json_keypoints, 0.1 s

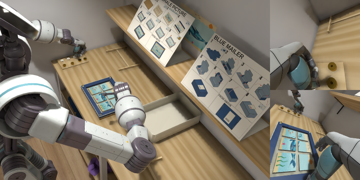R 582 132 94, 7 15 -99, 50 85 16, 110, tips 22 -7 153, 34 123 155, 9 123 155. L 577 757 15, 0 0 -100, -86 -51 0, 4, tips 24 -39 133, 27 -74 135, 9 -54 87. Base. Camera -26 -972 1342, 40 61 -68, 86 -51 5
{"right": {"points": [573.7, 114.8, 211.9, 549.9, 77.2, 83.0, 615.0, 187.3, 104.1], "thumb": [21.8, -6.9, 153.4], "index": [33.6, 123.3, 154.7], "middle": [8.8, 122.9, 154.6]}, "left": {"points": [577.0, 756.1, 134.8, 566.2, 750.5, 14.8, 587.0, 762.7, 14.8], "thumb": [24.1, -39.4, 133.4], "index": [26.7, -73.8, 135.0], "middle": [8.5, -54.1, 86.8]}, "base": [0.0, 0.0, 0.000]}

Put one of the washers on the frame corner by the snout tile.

{"right": {"points": [573.8, 114.9, 211.9, 549.9, 77.4, 82.9, 615.0, 187.3, 104.0], "thumb": [21.5, -6.9, 153.3], "index": [33.5, 122.8, 154.3], "middle": [9.2, 123.0, 154.9]}, "left": {"points": [577.1, 756.2, 134.6, 568.1, 751.6, 14.6, 585.3, 761.8, 14.6], "thumb": [24.2, -42.4, 131.8], "index": [27.7, -69.7, 134.0], "middle": [8.5, -53.9, 84.2]}, "base": [0.0, -0.1, 0.000]}
